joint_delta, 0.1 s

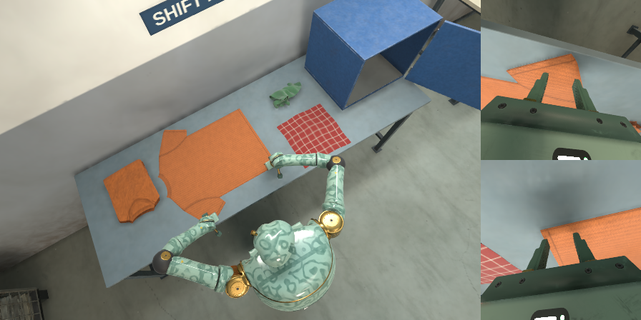R joints 92 48 -92 103 89 -85 84, 574 -229 39, 33 1 -94, -1 100 1, 47. L joints -44 135 30 130 75 -54 107, 466 256 47, 35 0 -94, -2 100 0, 48. Torso joints 245. Base. Camera 61 81 1547, 39 -10 -92, -48 -87 -11

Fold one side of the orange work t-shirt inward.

R485498497495476516498500 L453505513491463495524500
